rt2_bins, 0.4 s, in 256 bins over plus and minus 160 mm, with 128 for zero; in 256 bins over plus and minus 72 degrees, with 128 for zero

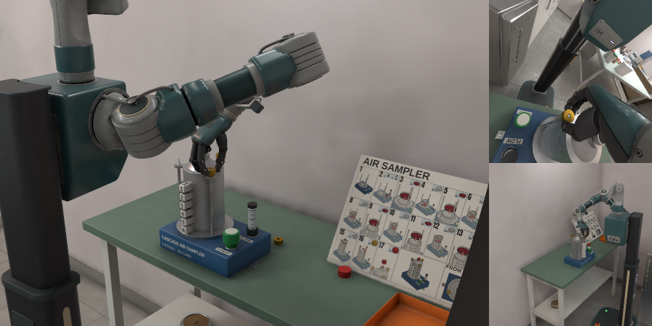R 375 -93 258, 0 -1 -100, -91 42 0, 20, tips 16 30 124, 24 64 125, 6 65 125, -10 43 56, -22 42 51. Base. Camera -692 -896 772, 78 51 -35, 55 -84 -1

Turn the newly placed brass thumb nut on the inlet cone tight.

0 127 128 128 129 128 52 243 128 129 128 128 127 128 128 127 128 128 128 128 128 128 128 128 128 128
